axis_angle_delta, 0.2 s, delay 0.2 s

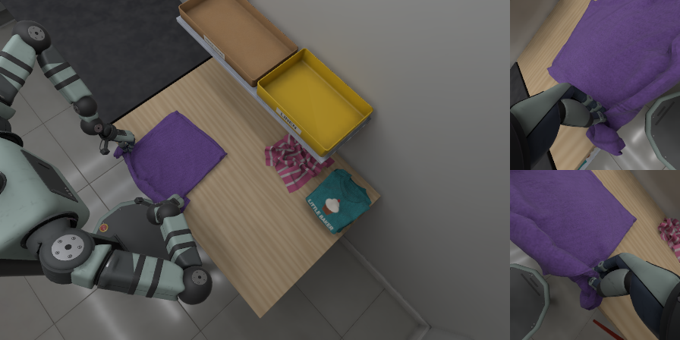R 296 -150 849, -32 13 -94, 94 16 -30, 0, tips 15 45 100, 20 51 107, 3 48 105, -10 42 102. L 312 149 848, -31 -9 -95, -94 17 30, 0, tips 12 -32 106, 18 -43 106, 4 -42 106, -10 -39 102. Base. Camera 338 -493 1963, 26 20 -95, 74 -67 6

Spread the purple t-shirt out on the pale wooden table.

right position: 1.6 -0.1 -0.2; rotation: 0.17 -0.98 -0.08 3.2; thumb: 0.2 1.5 -0.9; index: -0.3 -2.1 -0.9; middle: 0.1 -0.8 -0.4; ring: 0.0 0.0 0.0
left position: 2.0 0.1 -0.2; rotation: -0.09 -1.00 0.02 3.2; gripper: 0.0; thumb: 0.6 -3.5 -1.9; index: -0.3 2.2 -1.1; middle: 0.0 1.1 -0.6; ring: 0.0 0.0 0.0
base: 0.0 0.0 0.0
